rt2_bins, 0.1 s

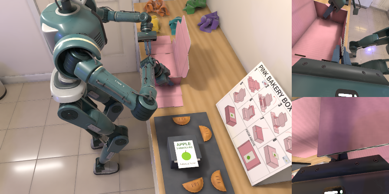R 469 -103 27, 61 7 -79, 9 98 16, 2. L 387 115 80, -7 -79 -60, -100 9 0, 7. Base. Camera 194 -968 917, 10 66 -74, 98 -18 -3

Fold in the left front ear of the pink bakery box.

0 128 128 128 128 128 128 255 128 128 128 128 128 128 149 128 128 128
